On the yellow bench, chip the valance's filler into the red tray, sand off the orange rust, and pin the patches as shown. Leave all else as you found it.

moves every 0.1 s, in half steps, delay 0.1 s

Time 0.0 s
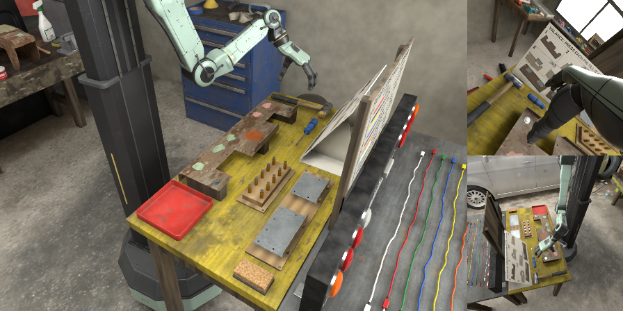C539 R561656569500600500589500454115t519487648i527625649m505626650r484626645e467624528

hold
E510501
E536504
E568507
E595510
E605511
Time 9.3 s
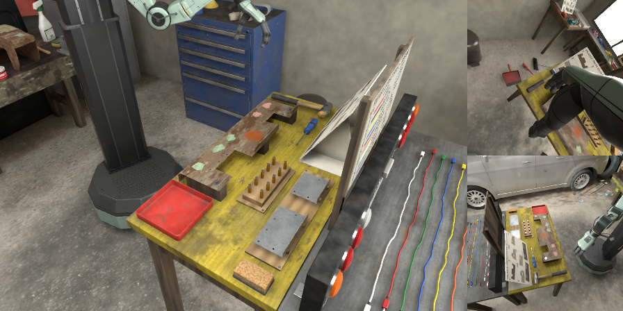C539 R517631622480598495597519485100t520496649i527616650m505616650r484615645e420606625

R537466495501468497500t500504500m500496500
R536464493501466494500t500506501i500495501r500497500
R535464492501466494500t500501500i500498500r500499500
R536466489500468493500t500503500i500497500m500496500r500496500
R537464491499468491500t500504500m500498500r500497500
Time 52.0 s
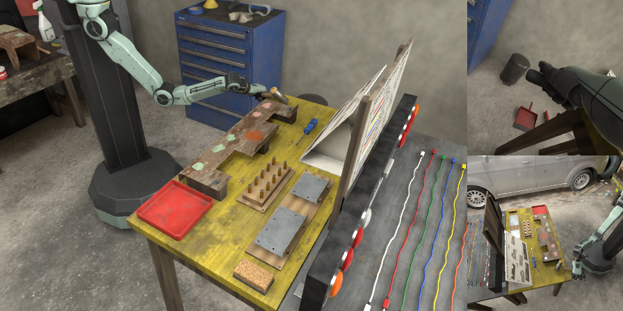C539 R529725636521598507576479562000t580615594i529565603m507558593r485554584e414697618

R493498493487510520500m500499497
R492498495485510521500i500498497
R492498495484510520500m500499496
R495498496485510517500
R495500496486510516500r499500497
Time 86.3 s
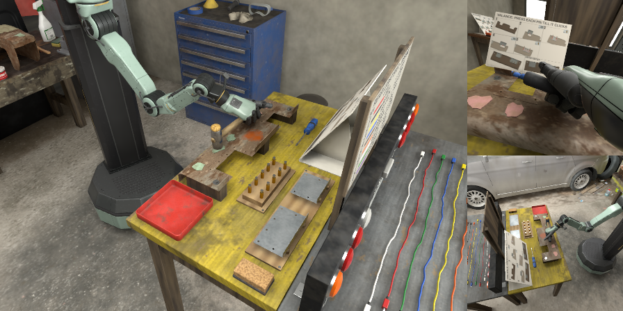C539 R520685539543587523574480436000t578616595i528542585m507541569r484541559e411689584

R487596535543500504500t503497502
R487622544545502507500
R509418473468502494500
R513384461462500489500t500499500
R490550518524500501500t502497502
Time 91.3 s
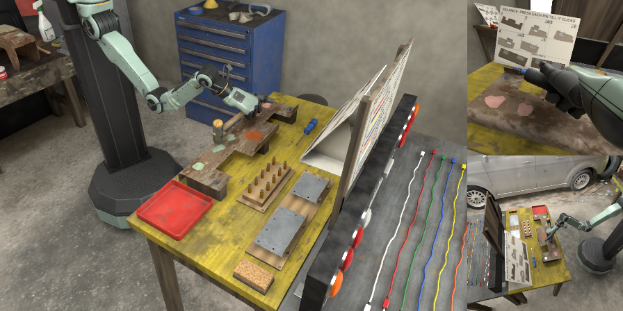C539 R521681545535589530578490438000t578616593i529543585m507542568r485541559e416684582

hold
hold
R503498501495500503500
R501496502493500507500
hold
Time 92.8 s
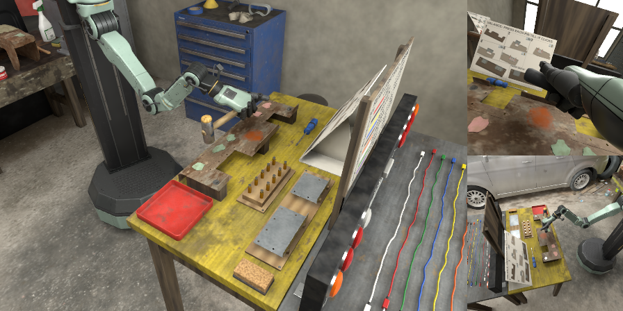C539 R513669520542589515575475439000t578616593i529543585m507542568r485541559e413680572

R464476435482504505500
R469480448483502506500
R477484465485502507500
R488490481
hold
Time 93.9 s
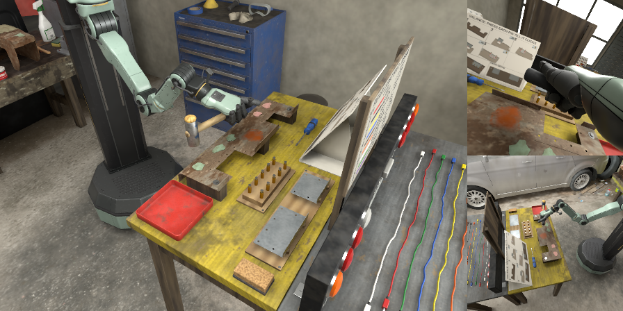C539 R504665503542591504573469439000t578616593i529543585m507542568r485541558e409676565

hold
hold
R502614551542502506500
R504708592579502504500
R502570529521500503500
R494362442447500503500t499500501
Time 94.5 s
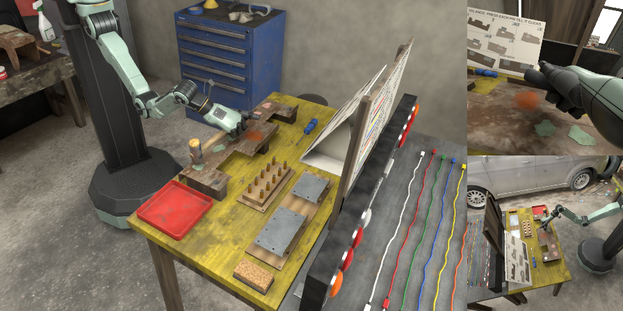C539 R505687514542586530573488433000t579615594i528543588m507542568r485541558e405684569

R496440472482500495500
R498622556556502498500t501498503
R503594538535502499500
R500386448455500500500t500499502
R499412461472498494500t499500501
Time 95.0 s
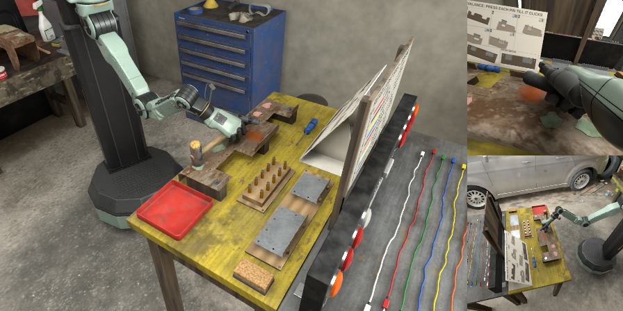C539 R504685513539588526573488433000t579615594i528543585m507542569r485541558e406683569

R495588544541502498500t500498502
R500618552545502500500
R503428467469500501500
R499390451460498497500t500500501
R495544522524502497500t501498503
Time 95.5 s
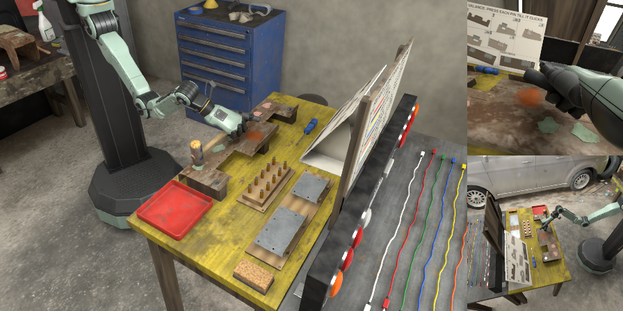C539 R505679510540589519574481435000t578617593i529543585m507542569r484541559e407681568

R499634562552502500500
R502476489487500501500
R500374448452498500500
R499508506508502497500
R499640565557502499500
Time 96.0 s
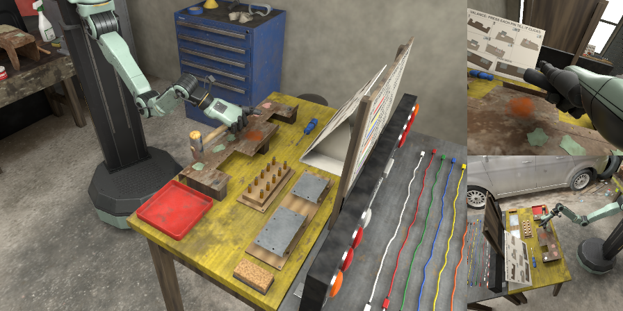C539 R505673507541590513574475437000t579616593i528542584m507542568r484541559e408679566

R503520508506500501500
R498362442449500502500t499500501
R499474487495500496500t501498502
R498638563558502498500
R503560527521502499500
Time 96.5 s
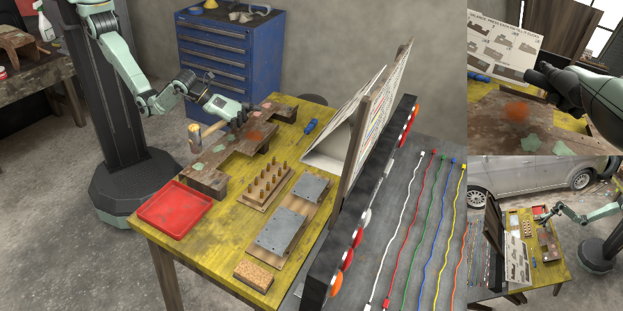C539 R504675508541590518574479436000t579616594i528542584m507542568r485541558e407679566

R498364442446500501500t499500501
R499442472482500495500
R496620557557502497500t501498502
R503592541537502498500
R501384450453500501500
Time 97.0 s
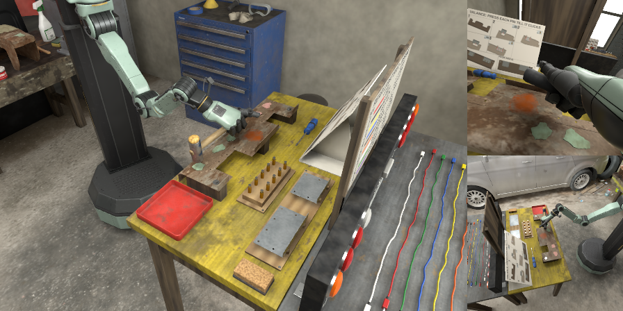C539 R504685514542586530573488433000t579616594i528542585m507542568r485541558e405683569

R500414462472498494500t499499501
R496586543541502498500t501498502
R500618552545502500500
R501428468469500501500
R500392455462498496500t500500501
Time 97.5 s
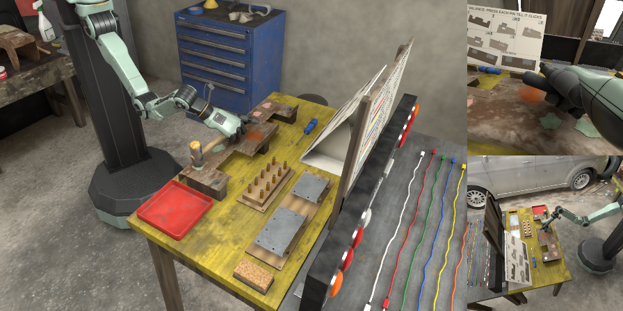C539 R504685513540587528573488433000t578615594i528542586m507542568r485541558e405683569

R496544524524502497500t502497503
R499632562550502501500
R504478491488500503500
R502374447453498501500
R498508504510500496500
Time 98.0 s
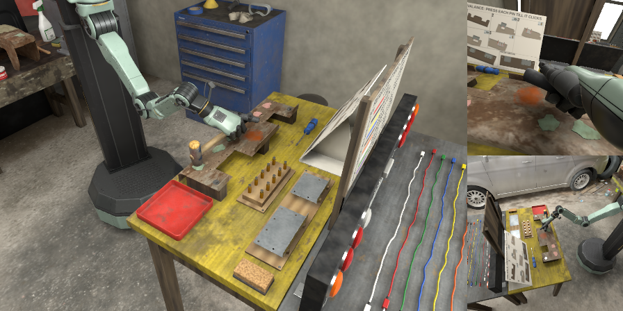C539 R504681511540589522573483434000t579616593i528543585m507542569r485541559e406682568

R499638565556502498500
R503520508503502501500
R499362443449500502500t498500501
R499474487497500495500t500499502
R498636563558502498500t501498502
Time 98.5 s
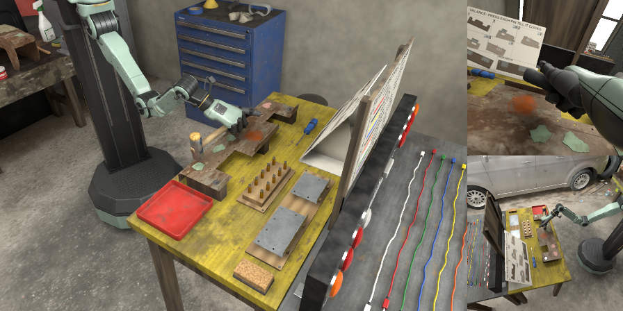C539 R505673507541590513574476437000t579616593i528543585m507542568r484541559e408679567

R503560527521502499500
R499366443448500500500t498500501
R499442472484500494500
R496620557556502498500t501498502
R503592541535502499500
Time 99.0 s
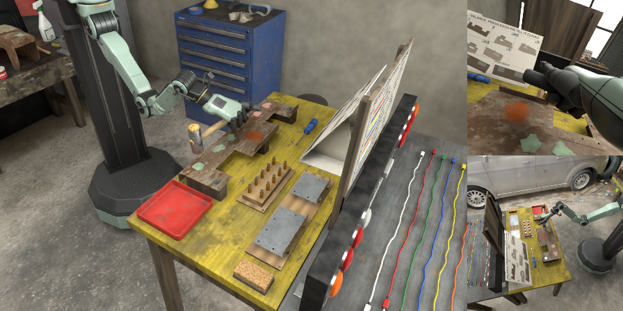C539 R504673507542590516573477436000t578616593i528542584m507542568r484541558e407679566

R501384450453500501500
R501414461472500494500t499500501
R495588544543502496500t502498502
R509638577554502499500
R527486530491502501500t501498502
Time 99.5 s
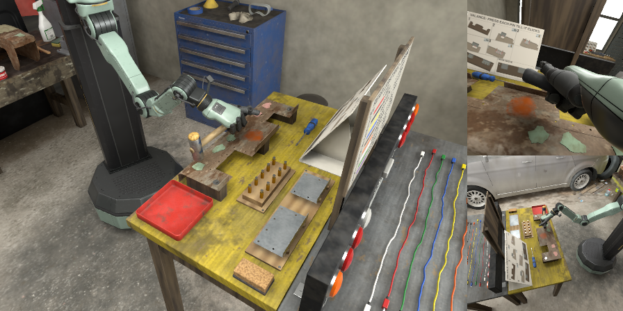C539 R504683512542586528573486433000t578616593i528542584m507542568r484541558e405683568

R530422507473500496500t497501500
R511438495484500494500t500498502
R497476499t502498502
hold
hold
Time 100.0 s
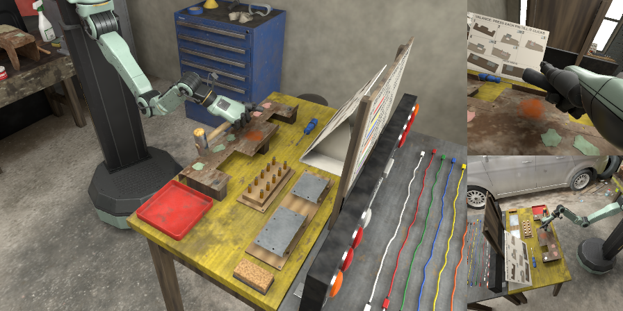C539 R508676515543588520573479435000t577617593i529542584m507542568r484541559e408682570

hold
hold
hold
hold
R499496498
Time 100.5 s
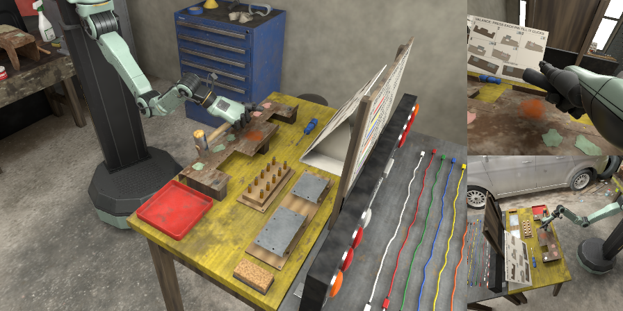C539 R508676515544587521572479434000t579616593i529542584m507542568r484541559e408682570

hold
hold
hold
R508494516493494504500
R518494536492488503500
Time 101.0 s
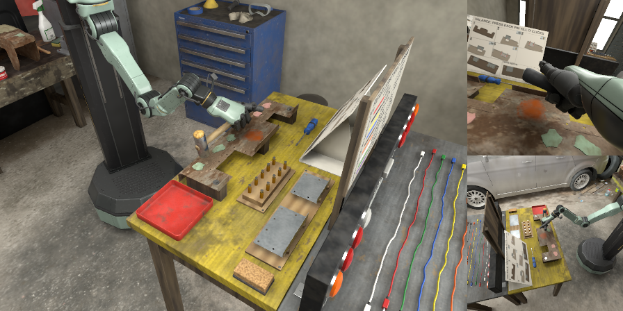C539 R508676515544587521572479434000t579616593i529542584m507542568r484541559e408682570

R528492555492482503500
R537490573491476501500
R542490585491474501500
R543492589491472501500
R539492591489470498500
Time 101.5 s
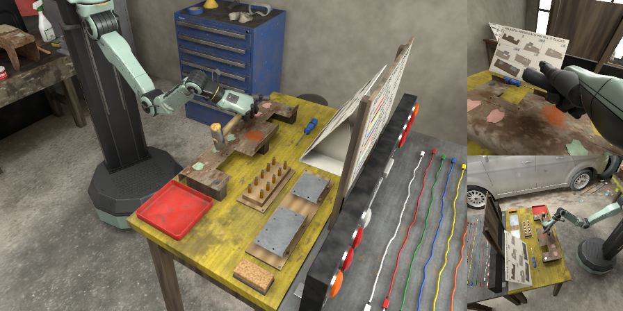C539 R517675532542586527583475449000t579616593i529542584m507542568r484541559e412683575

R536492593491470496500
R534492594491470496500
R533492596488470496500
R531492597488472496500
R527494599490472495500
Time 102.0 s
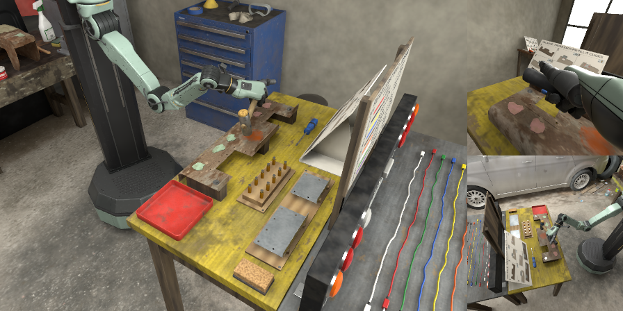C539 R528674558539585534592468476000t579616593i529542584m507542568r484541559e417683582

R522496598490472492500
R517498598490472492500
R516498599490472492500
R514500600490472492500
R511502600491474489500
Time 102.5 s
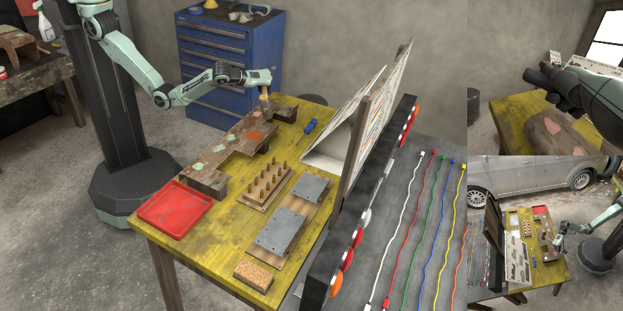C539 R534674586536584541591459502000t579616593i529542584m507542568r484541559e421684591

R510504601491474489500
R504506599491474489500
R501504599491474487500
R499506598493474485500
R497510599493474485500
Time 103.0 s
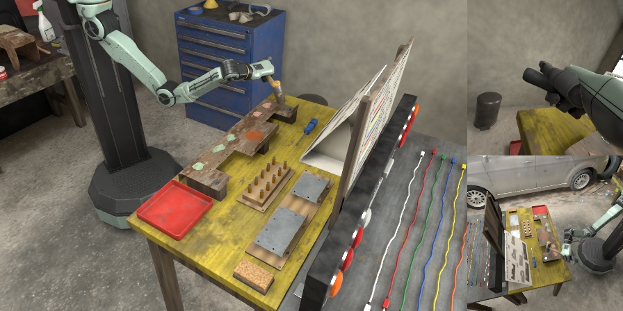C539 R537676615534581548583450526000t579616593i529542584m507542568r484541559e423686600

R495514596493476485500
R493514593495476484500
R489522590496476486500
R488534586496480486500
R489550569495482482500
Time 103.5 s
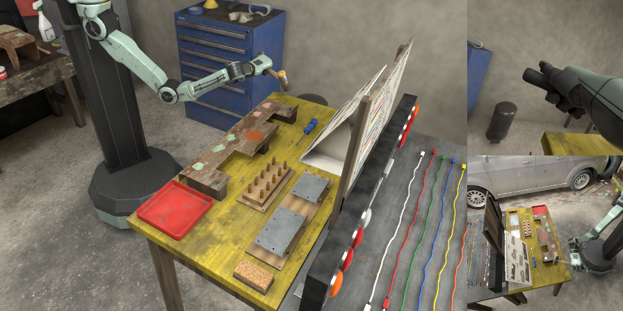C539 R536682643531577556567440544000t579616593i529542584m507541568r484541559e422689610

R490560544497482476500
R493568519498482471500
R497570499497484469500
R499564491497484469500
R498554494496486472500
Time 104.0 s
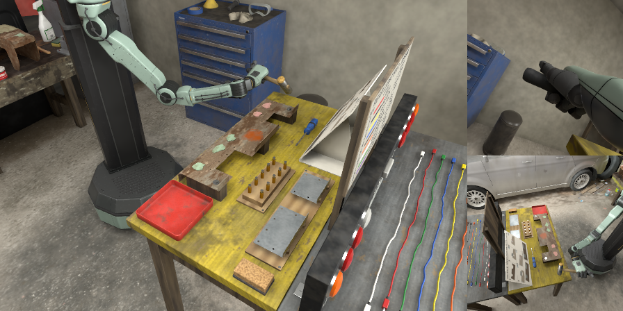C539 R534699654537568563545427552000t579616593i529542584m507541568r484541559e419692613

R498544494493492478500
R498538494493498485500
R500530496494498490500
R499522498491498489500
R499510498492500491500
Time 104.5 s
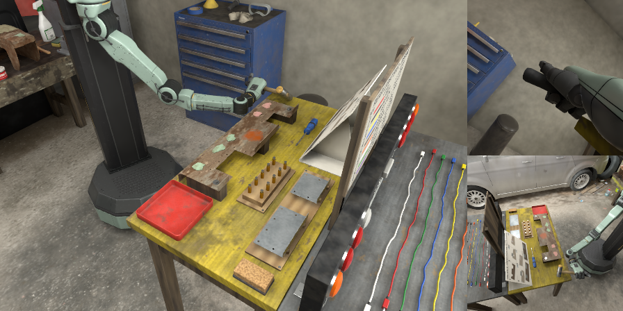C539 R534712653543560567529420553000t579616593i529542584m507541568r485541558e422690611

R499504498492500495500
hold
R500498500
R500496500493500497500
hold
R498500501501500497500i500500496m500502497r500502498
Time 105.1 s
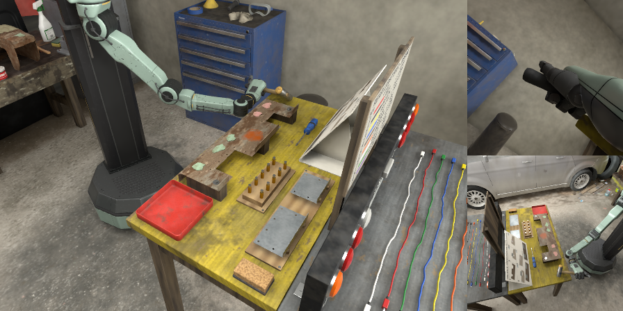C539 R535714652545560566526420555000t579616593i529542584m507541568r485541558e422689611

Ri500506510m500504515r500502514
Ri500526531m499519545r500512544
R500500500i501546538m499554561r499541563
Ri502550527m501558547r498552551
Ri501527511m503539520r498541522
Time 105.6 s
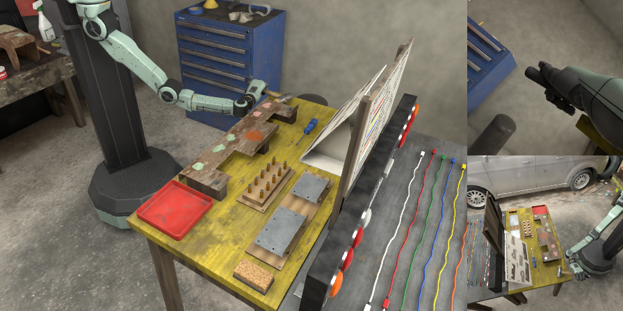C539 R535713653546559567525419554000t580615595i528566615m506559613r485551602e422689611

Ri501512502m499514504r499517506
Rt499499501m499504500r500507502
hold
hold
R494486494497502502500m500501500
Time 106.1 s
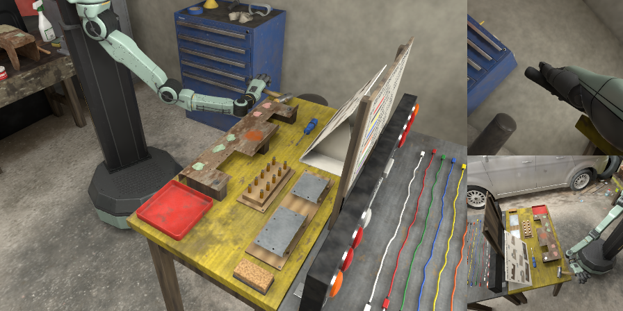C539 R534713652545559566525420554000t578615595i530596626m506601633r483594627e422689611

R489472490492506503500t501499501
R486464493486508504500t501500500
R483466499483512506500
R480466506479516508500
R479468511478516510500
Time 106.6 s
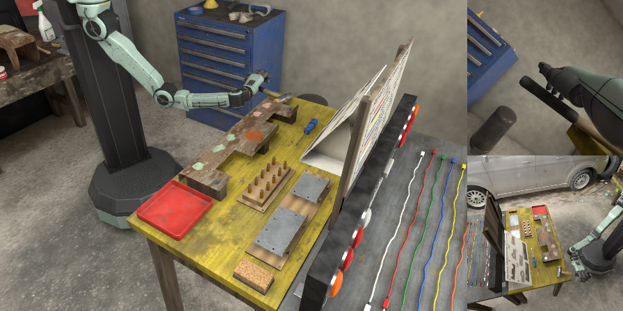C539 R532707651547568557532427560000t579614596i530597626m506601633r483595627e415695613

R481468512478518510500
R481468512476518511500
R484470508474518512500
R487470506476518511500
R490472504476518511500
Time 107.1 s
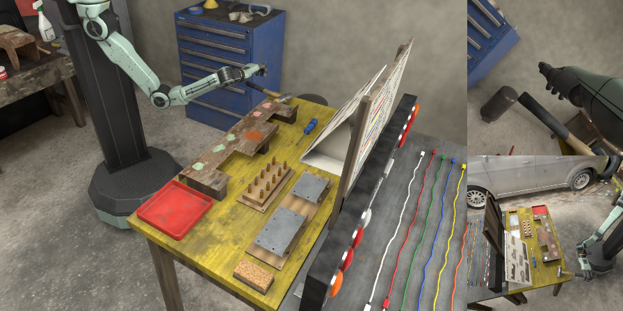C539 R526699652547583531550447568000t579614596i530597626m506602633r483595627e409700618

R493474500473520510500
R496476498473520510500
R498476497474518512500
R498478497474518512500
R500478496476518511500
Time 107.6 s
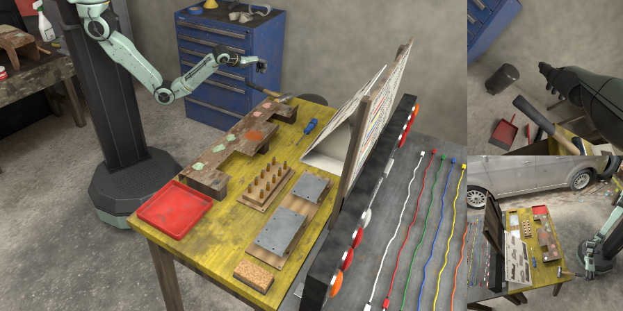C539 R524692651540592501568469567000t579614596i530597626m506602633r483595627e414697625

R498480497478516510500
R499480498479514508500
R499486498484510508500
R499492498489508505500
R500496500
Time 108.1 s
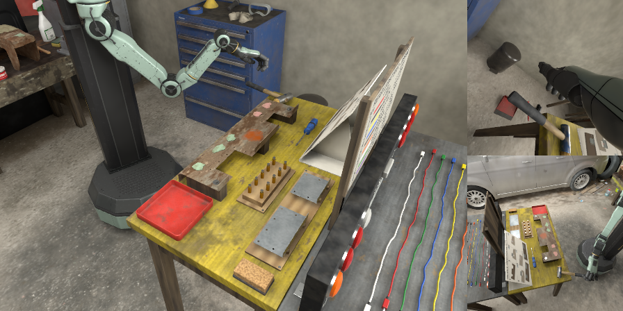C539 R524687649530593478579489560000t579614596i530597626m506602633r483595627e420692632

hold
hold
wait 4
R502500499
hold
R500500500
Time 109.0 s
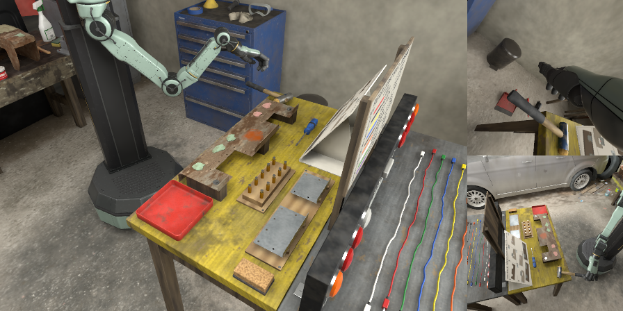C539 R524687648529592475580491559000t579614596i530597626m506602633r483595627e421691633

hold
Rt502498501i500501502
Rt513478514i499506512m500503503r500501501
Rt509442537i498521520m500509509r500504506
Rt479409549i498525519m499516513r500519515
Rt438399538i498525508m499515512r501523515
Rt434428517i499506503m499514508r501521510
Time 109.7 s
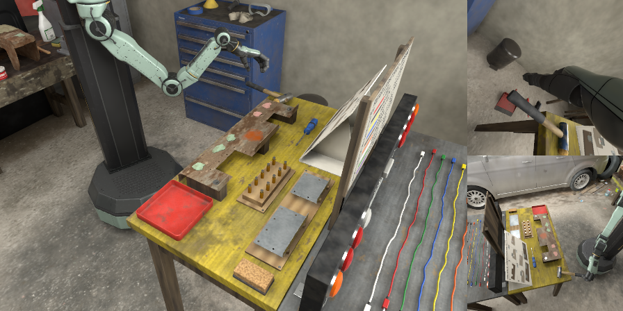C539 R524687648530592475580491559035t588561631i528618646m506612642r483602635e421691633

Rt454464501i499499501
Rt483485496m500504501r500504501
Rt494494498i500499500r500504500
R500508500t498504500i500495501m500497500r500496500
R499526498498498501500t499509501i500491501m500493500r500491500
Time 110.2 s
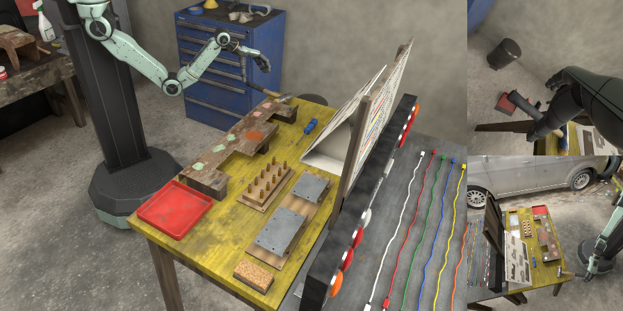C539 R524687648529592475580491559115t521488648i527625649m505625650r484624645e421691633

R498540497t499512501i500489501m500491500r500488500
R500548496t500511500i500489500m500490500r500489500
R499548498t500511500i500490500m500489500r500489500
R500540500t500511500i500490500m500489500r500489500
R500528500500498500500t500511500i500490500m500489500r500489500
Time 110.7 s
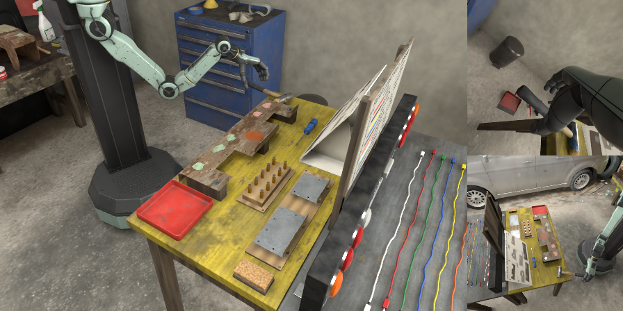C539 R524698648529592475580491560088t520504649i527609650m505612650r484609645e416695632

Rt500511500i500489500m500489500r500489500
Rt500510500i500489500m500489500r500489500
Rt500509500i500489500m500489500r500489500
Rt500509500i500489500m500489500r500490500
Rt500509500i500494500m500489500r500495500
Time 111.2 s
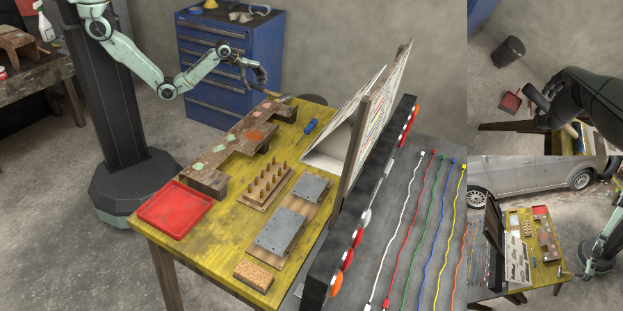C539 R524701648529592475579491561054t520520649i527592650m505595650r484591645e414696631

Rt500502500i500495500m500495500r500497500
Rt500503500m500496500
Rt500501499i500497499m500499499
Rt500507499i500495499m500497499r500494500
Rt501513497i500491498m500496499
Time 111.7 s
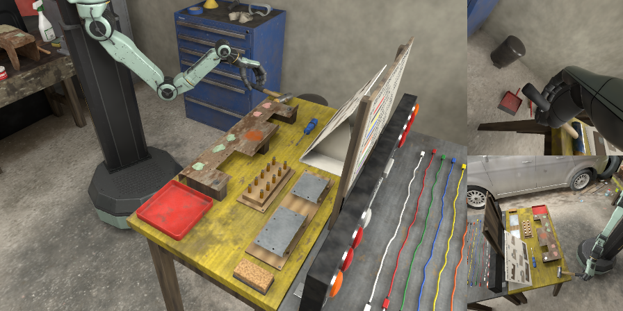C539 R524701648529592475579491561038t520527649i527584650m505584650r484585645e414696631

Rt502521495i500488497m500494499
Rt502519495i500489497m500495499
Rt501519495i500486497m500494499r500498500
Ri500485496r500496500
Rt501519495i499484496m500494499r500496500
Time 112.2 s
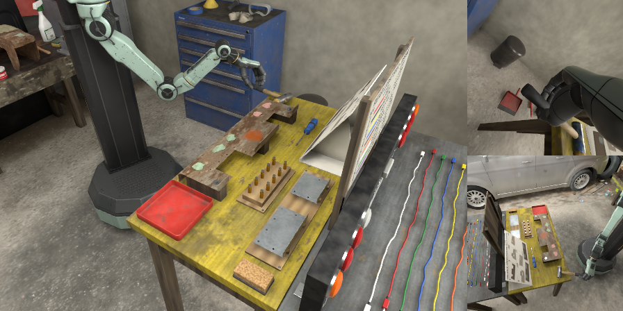C539 R524701648529592475579491561023t520536647i527579650m505579649r484578645e414696631

Rt501520494i499483495m500494498r500496500
Rm500494498
R499500498m500494498r500498500
R497496488500494500500
R497488476500488500500
R499482458500480500500
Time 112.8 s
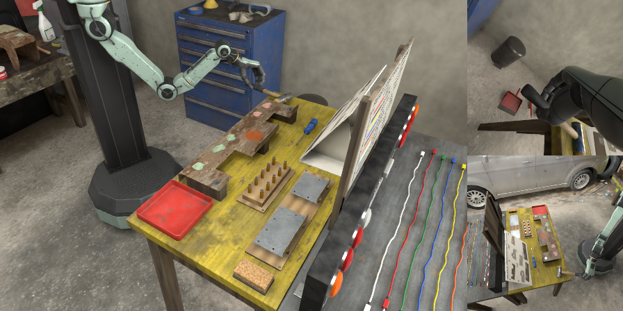C539 R523701647530592475578492562023t520536648i527579650m505578649r484573645e414696631

R505480440500474500500
R518484432501474502500
R531492430501476502500
R541496434500480500500
R547496437502484499500
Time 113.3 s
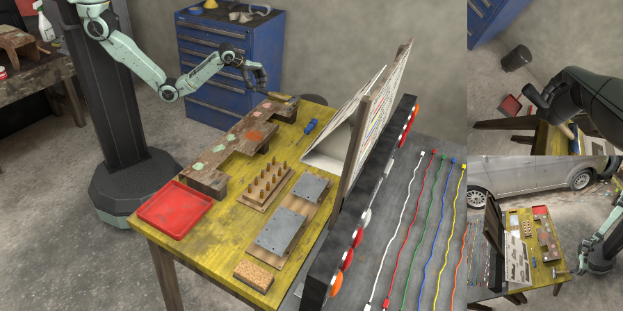C539 R527697632534592482563492578022t520536648i527579650m505577649r484573645e420692620

R554496444502490499500
R560498452
R563498457499498498500
R563498457499498498500
R555500463
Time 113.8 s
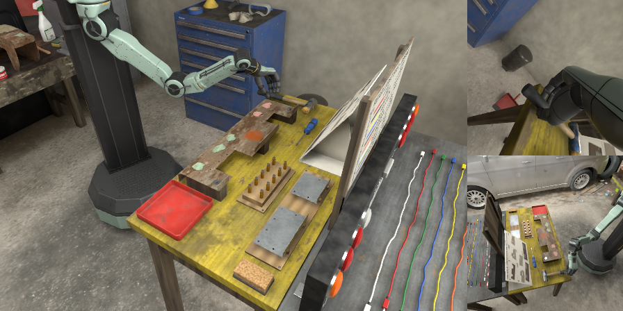C539 R542697617535593486556492583022t520536648i527578650m505577649r484573645e432679611

R546502468
R536502475
R527502483t501517495i500487497m500496499
R515502490t500507499i500495499m500499500
Rt500499500i499500500m500501500
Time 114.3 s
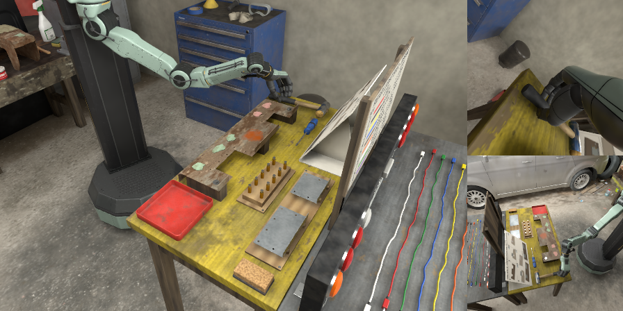C539 R554697609535593486555491583023t520536648i527578650m505577649r484573645e440667606

Ri500501500r500501500
Rt500499500m500501500r500502500
Ri500501500m500501500
Rt500498500i500502500m500503500r500503500
Rt500493500i500507499m500508500r500508500
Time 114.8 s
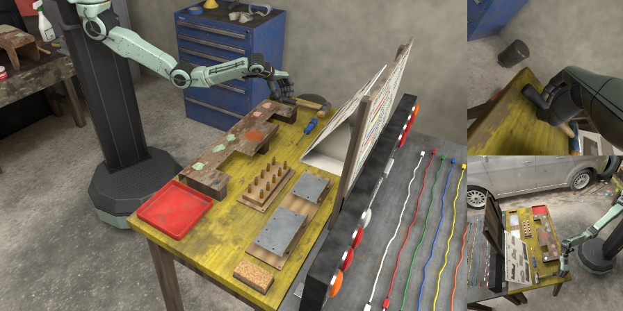C539 R555697609536592486555491583027t520533648i527581650m505579649r484575645e440666606

Rt500489500i500510499m500511500r500511500
Rt500490500i500508500m500509501r500511500
Rr500510500
hold
hold
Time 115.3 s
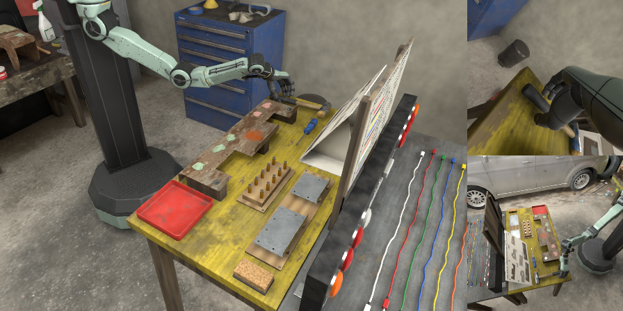C539 R555698609536592486555491583049t520522648i527591650m505590650r484589645e440666606

hold
hold
R500482500
R500462500
R496440500
R489430505
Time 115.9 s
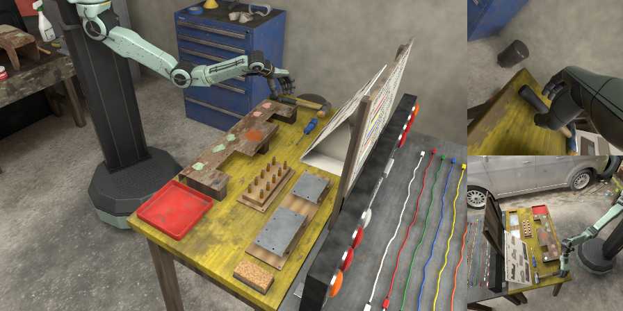C539 R555694609536592486555491583050t520521648i527591650m505590650r484591645e441665606

R474442512502508499500
R457468518506516498500
R449492521508522497500
R446504523510528496500
R438512525511532498500
